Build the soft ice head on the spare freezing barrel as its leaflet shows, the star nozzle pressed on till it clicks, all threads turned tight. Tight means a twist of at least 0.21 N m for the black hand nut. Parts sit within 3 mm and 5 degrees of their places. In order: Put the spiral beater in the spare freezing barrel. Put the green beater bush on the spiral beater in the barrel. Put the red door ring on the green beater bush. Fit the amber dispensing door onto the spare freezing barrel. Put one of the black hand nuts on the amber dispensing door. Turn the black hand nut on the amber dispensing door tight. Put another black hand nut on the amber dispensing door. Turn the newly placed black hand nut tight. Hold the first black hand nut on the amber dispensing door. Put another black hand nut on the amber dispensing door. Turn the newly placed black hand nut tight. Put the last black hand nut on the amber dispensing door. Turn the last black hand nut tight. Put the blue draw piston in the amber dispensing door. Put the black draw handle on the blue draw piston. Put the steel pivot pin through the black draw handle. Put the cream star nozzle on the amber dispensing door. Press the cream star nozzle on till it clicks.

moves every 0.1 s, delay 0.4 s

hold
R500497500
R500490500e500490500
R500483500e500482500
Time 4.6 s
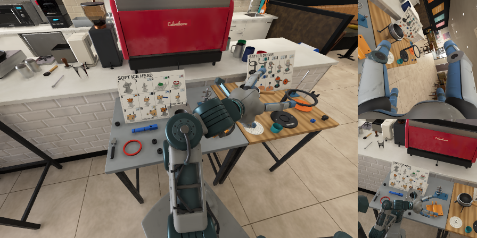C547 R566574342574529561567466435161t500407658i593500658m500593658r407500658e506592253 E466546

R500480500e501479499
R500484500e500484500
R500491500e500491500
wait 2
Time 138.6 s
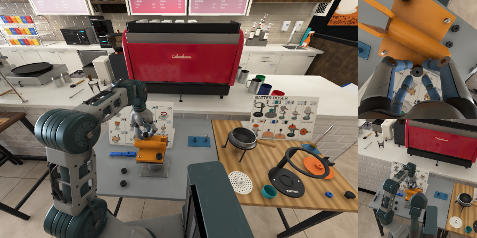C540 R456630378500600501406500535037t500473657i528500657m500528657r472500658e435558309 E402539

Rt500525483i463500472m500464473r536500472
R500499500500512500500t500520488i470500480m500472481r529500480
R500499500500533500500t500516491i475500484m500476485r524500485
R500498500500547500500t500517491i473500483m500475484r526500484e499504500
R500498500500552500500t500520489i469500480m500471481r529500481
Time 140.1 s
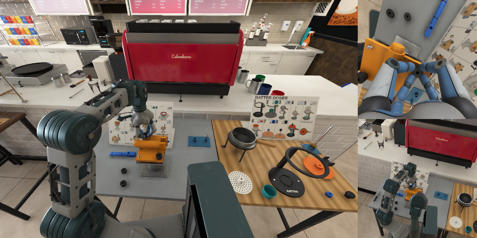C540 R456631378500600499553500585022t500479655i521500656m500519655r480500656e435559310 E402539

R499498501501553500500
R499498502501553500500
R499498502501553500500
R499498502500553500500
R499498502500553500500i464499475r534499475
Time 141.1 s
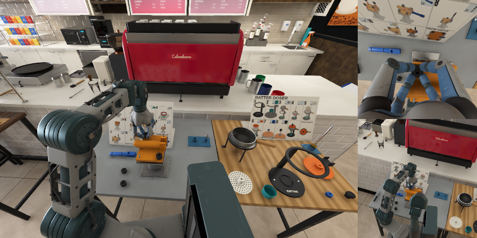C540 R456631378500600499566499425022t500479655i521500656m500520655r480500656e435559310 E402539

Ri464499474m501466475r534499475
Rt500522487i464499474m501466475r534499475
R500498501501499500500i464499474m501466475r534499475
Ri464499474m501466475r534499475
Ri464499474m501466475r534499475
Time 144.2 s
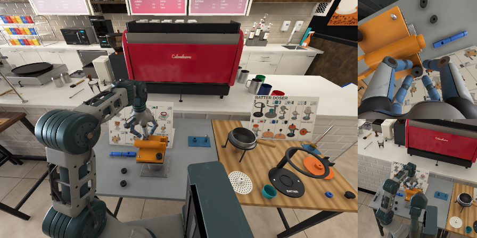C540 R456631378500600501457500590040t500471657i530500658m500530657r470500658e435558309 E402539

hold
hold
hold
Rt500512500i487500500m500489501r513500500
hold
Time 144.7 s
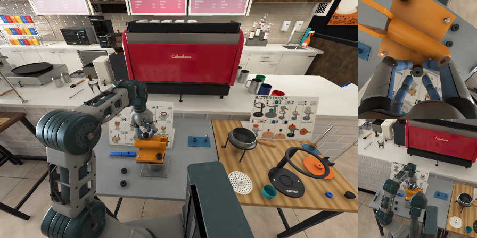C540 R456631378500600500406500535040t500471657i530500658m500530657r470500658e435559310 E402539

Rm500489500r509500499
R500500500t500499499i499500499r502500499
Rt500513493i481500490m500484491r518500491
Rt500523487i467500480m500471482r531500481
Rt500530482i458500470m500461472r541500471
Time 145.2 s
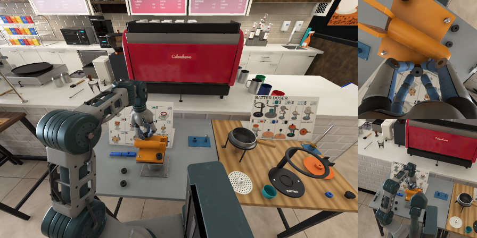C540 R456631378500600500406500535028t500477658i524500659m500523658r478500658e435559310 E402539

Rt500531482i456500469m500460471r541500470
R500499499500512500500t500528483i459500471m500463474r538500473
R500499499500532500500t500523488i466500479m500471481r530500481
R500499499500547499500t500524487i464500477m500469480r532500479
R500499499500553499500t500527485i461500474m500466477r536500476
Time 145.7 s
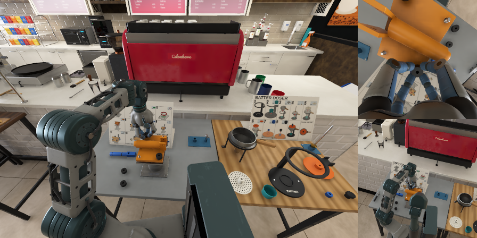C540 R456631378500600500406500535023t500478657i522500658m500520657r480500657e435559310 E402539

R499499499500554500500t500529483i457499470m500462473r539499472
R499499499501553500500t500531482i456499468m500461471r541499470
R499499499500553500500i456499468
R499499500500553500500t500530482i456499468r540499470
R499499500500553500500
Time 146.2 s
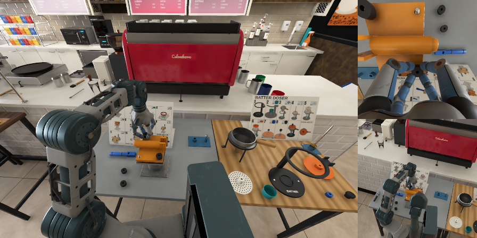C540 R456631378501600500442501582023t500478657i522500658m500520657r480500657e435559310 E402539

R498499500501553500500
R498499500500553500500
R498499501500553500500
R498499501500553500500
R498499501501553500500
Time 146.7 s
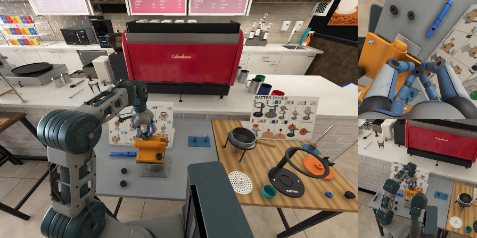C540 R456631378500600499536500593023t500478657i522500658m500520657r481500657e435559310 E402539

R498499502500553500500i456499468m501461471r540499470e500504501
R498499502500553500500i456499468m501461471r540499470
R498499502500553499500i456499468m501461471r540499470
R498499502501553499500i456499468m501461471r540498470
R499499503501553500500i456498467r540498470
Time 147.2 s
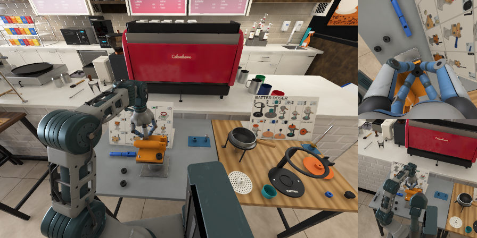C540 R456631378500600499598500522023t500478657i522500658m500520657r480500657e435559310 E402539

R499499503501553500500i456498467m501461470r540498470
R499499503500553500500i456498467m501461470r540498470
R500499503500553500500i456498467m501461470r540498470
R500499503500541500500i456498467m501461470r540498470
R500499502501521500500i456498467m501461470r540498470
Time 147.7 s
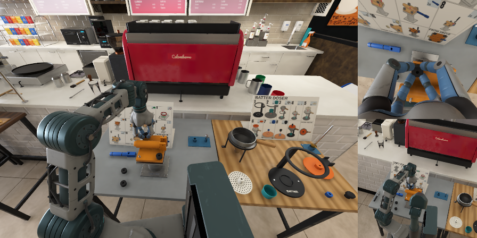C540 R456631378500600500573500431023t500478657i522500658m500520657r481500657e435560310 E402539

Ri456498467m501461470r540498470
Ri456498467m501461470r540498470
Ri456498467m501461471r540498470
Ri456498467m501461471r540498470
Ri456498467m501461471r540498470
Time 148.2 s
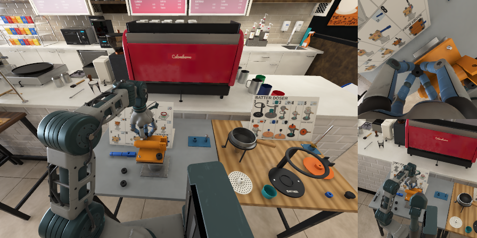C540 R456631378500600500504500400023t500478657i522500658m500520657r481500657e435559309 E402539

R501499502500499500500t500516493i475499487m501478488r522499488
R501499502500497500500t500499500i501500500m500500499r501500500
R501499502500485500500t500498500i502500500m500502500r498500500
R501499502501466500500t500496500i504500500m500504500r496500500
R501500502501452500500t500493499i507500499m500507499r492500499
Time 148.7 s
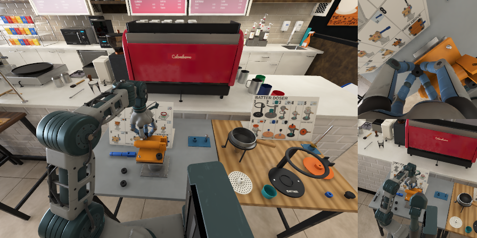C540 R455631378500600500504500400023t500478657i522500658m500520657r481500657e435559309 E402539

R500500501500447500500t500495500i506500499m500507499r491500499
R500500500500447500500i504500499r494500500
R500500500500447500500i501500499m500502500e500503501
R500500500500447500500
R500500500500447500500i499500500r501500500
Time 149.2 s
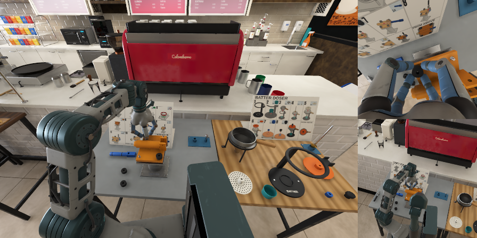C540 R456631378500600500545500411032t500474657i526500658m500525657r476500658e435559309 E402539

R500500500500447500500r501500500
R500500500500447500500
R500500500500448500500
R500500500500448500500
R500500500500447500500
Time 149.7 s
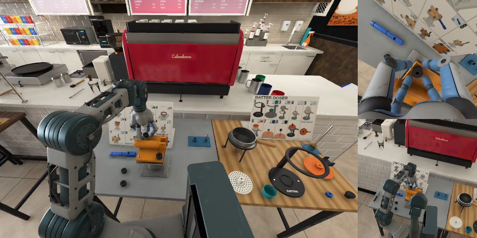C540 R456631378500600500599500488040t500471658i530500657m500530657r470500658e435559310 E402539

R500500500500447499500
R500500500500447499500
R500499500499447500500
R500499500499448500500
R500500500500448500500
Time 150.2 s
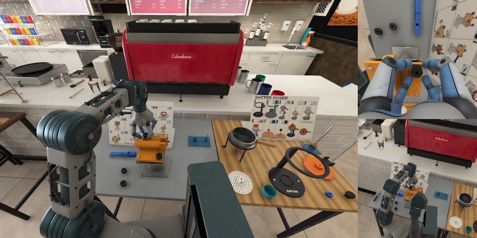C540 R456631378500600500566500575040t500471658i529500657m500529657r471500658e435559310 E402539

R499500499500447500500
R500500500500447500500
R500500500500447500500e499504499
R500500500500447500500
R499500499500459499500
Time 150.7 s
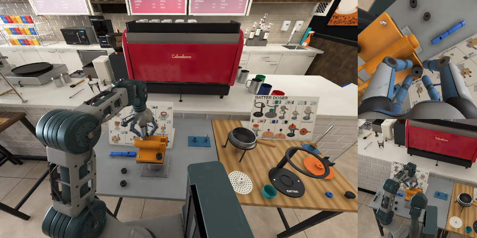C540 R456631378500600500475500597040t500471658i529500657m500529657r471500658e435558310 E402539

R500500500500480499500
R500500500500495500500
hold
hold
hold
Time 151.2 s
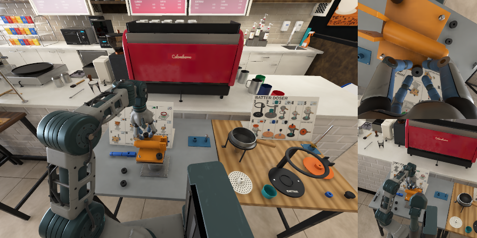C540 R456631379500600500408500539040t500471658i529500657m500529657r471500658e435559310 E402539

Rt500512500i488500500m500489501r512500500
R500500500
Rt500508500i489500500m500489500
Rt500506496i490500495m500491495r510500495
Rt500516490i476500485m500478485r523500485
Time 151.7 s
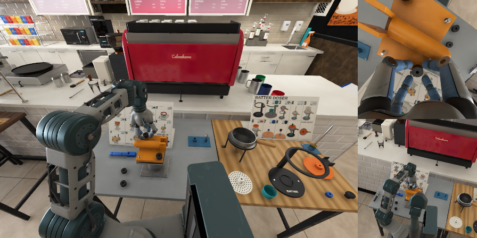C540 R456631378500600500406500535040t500471657i529500657m500529657r471500658e435559309 E402539

Rt500524484i464500474m500467476r535500475
R500499500500512500500t500522487i468500478m500470480r531500479
R500499500500532500500t500518490i472500483m500475485r526500484
R500499500500547500500t500519490i470500481m500473483r528500482
R499499500500553500500t500522487i467500477m500469479r532500478
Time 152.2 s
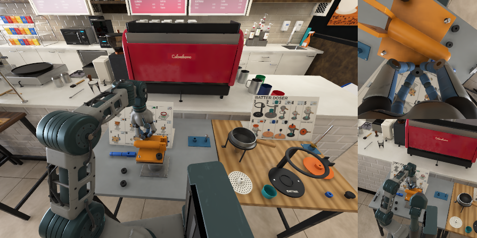C540 R456631378500600500406500535022t500479657i521500657m500520656r480500657e435559309 E402539

R499499500500554500500t500524485i463500473m500466476r535500474
R499499501500553500500t500525484i462500471m500464474r537500472
R499498501500553500500i462500472
R499498501500553500500
R499498501500553500500
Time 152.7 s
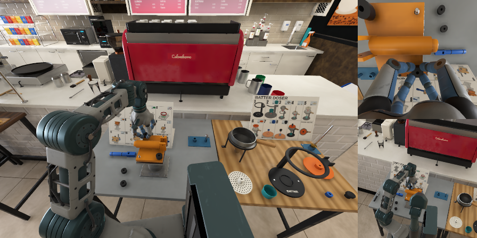C540 R456631378500600500443500582021t500480656i521500657m500520656r481500657e435559310 E402539

R499498501501553500500
R499498501501553500500
R499498501500553500500
R499498501500553500500
R499498501500553500500
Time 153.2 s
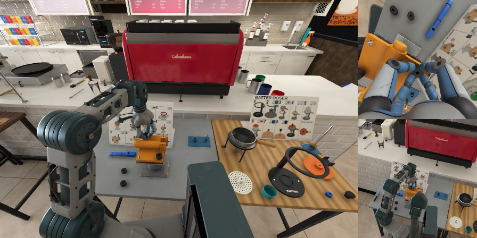C540 R456631378500600499536501593021t500480656i520500656m500520656r481500656e435559310 E402539

R499498501501553500500
R499498502501553500500
R499498502500553500500
R499498502500553500500
R500498502501553500500t500525485i462499471r537499472
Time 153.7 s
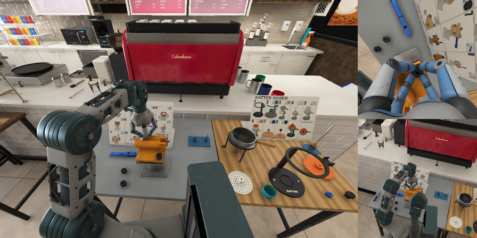C540 R456631378500600499598500522021t500480656i520500656m500520656r481500656e435559310 E402539

R500498501501553500500
R500498501501553500500
R500498501500553500500i462499471r537499472
R500498501500541500500i462499471r537499472e500504501
R500498501500520500500i462499471r537499472
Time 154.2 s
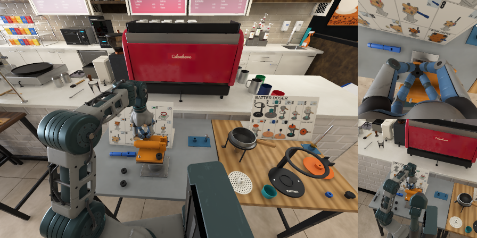C540 R456631378500600499572500431021t500480656i520500656m500520656r481500656e435559310 E402539

R500498501i462499471r537499472
R500498501501500500500t500522487i464499474m501467478r534499476
R500498501501500500500t500518490i470498480m501473483r528498481
Rt500521489i466498477m501470480r532498478
Rt500523487i463498473m501466477r535498475
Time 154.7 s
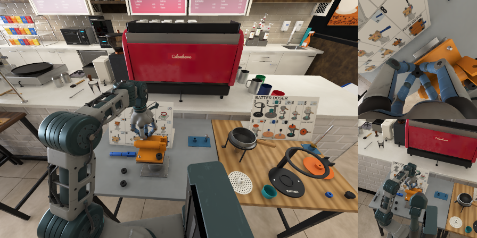C540 R456631378499600499505499400021t500480656i520500656m500520656r481500656e435560310 E402539

R500498501500499500500t500512494i479499488m500481490r520499489
R500498501500497500500t500500499i501500500m500500501r500500501
R500498501501485500500t500498500i502500500m500502500r498500500
R500499501501466500500t500496500i504500500m500504500r496500500
R500500501500452500500t500494500i505500499m500506499r493500499
R500500501500447500500t500493501i506500500m500506500r492500500
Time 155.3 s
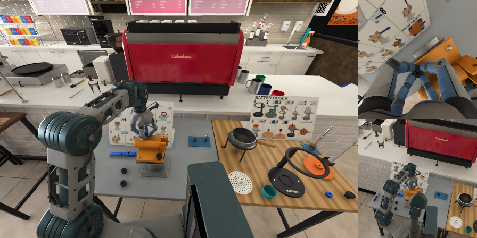C540 R456631378499600500504500400021t500480656i521500657m500520656r481500656e435560310 E402539

R500500500500447500500t500496501m500506500
R500500499500447500500t500498501m500503501r497500501
R500500500500447500500
R500500500500447500500
R500500500500448500500
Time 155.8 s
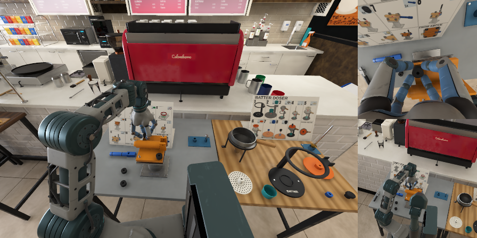C540 R456631378500600500562500421035t500473656i527500656m500527657r474500657e435560310 E402539

R500500500500448500500
R501500500500447500500
R500500500500447500500
R500500500500447500500
R500500500500447500500
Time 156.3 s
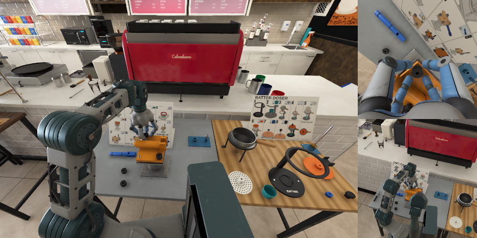C540 R456631378500600500600500507040t500471657i529500657m500530658r470500658e435559310 E402539

R500500500500447500500
R500500499500448499500
R500499499500448499500
R500499500500447500500
R500500500499447500500e500503502
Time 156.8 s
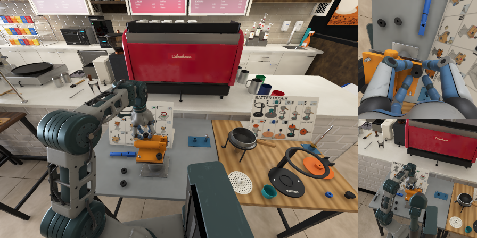C540 R456631379500600500550500587040t500471657i529500657m500530658r470500658e435559310 E402539

R500500500499447499500
R499500500500448500500
R500500500500448500500
R501500500500459500500
R499500500500479500500
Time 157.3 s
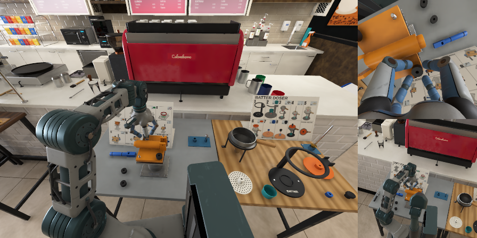C540 R456631378500600500457500590040t500471657i529500657m500530658r470500658e435559309 E402539

hold
R500500500
hold
Rt500511501i489500501m500488500r512500500
hold
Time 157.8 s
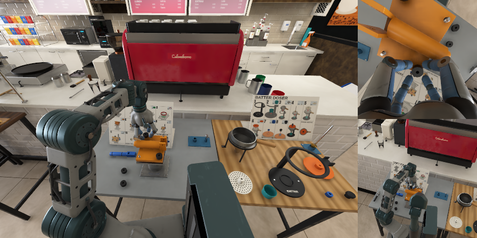C540 R456631379500600500406500535040t500471657i529500657m500530658r470500658e435558310 E402539

Rt500510500i489500500m500489500r511500500
Rt500506496i491500495m500491495r509500495
Rt500516489i475500484m500476484r524500484
Rt500523485i467500477m500468477r532500477
R500499500501511500500t500517490i475500484m500477485r524500485
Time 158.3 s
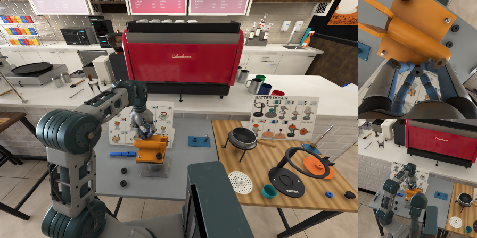C540 R456631378500600500406500535026t500477659i523500659m500522658r478500658e435558310 E402539

R500498500501531500500t500517491i474500484m500476485r525500485
R500498500500546500500
R499498500500552500500t500520489i470500481m500471482r529500481
R499498500500552500500t500523486i467500477m500468478r533500477
R499498500500552500500t500525484i463500473m500465474r536500473
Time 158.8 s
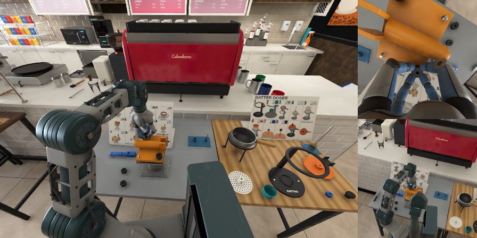C540 R456631378500600500411500546023t500479656i522500656m500520656r480500656e435558309 E402539

R499498500500552500500
R499498501500551500500m500465475
R499498501500551500500t500524485r536499474
R499498501500552500500
R499497501500552500500
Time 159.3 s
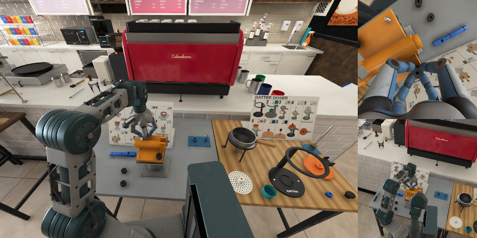C540 R456631378501600500495500600022t500479656i521500656m500520656r480500656e434558309 E402539

R499497501501552500500
R499498501501552500500
R499497501501552500500e500504501
R499497502500552500500
R499497502501552500500
